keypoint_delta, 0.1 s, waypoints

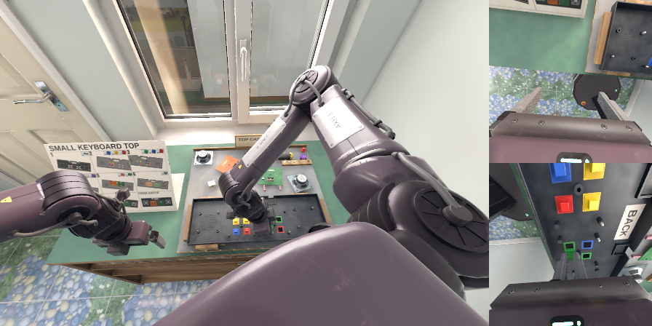R 94 664 241, 40 92 2, -5 0 100, 11. L -295 559 147, 0 100 0, 100 0 5, 110. Base. Head -33 51. Camera 733, 0 78 63, 100 0 0

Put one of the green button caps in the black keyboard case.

R499517499501500504501500495 L499500499501500500501501503 B500501499
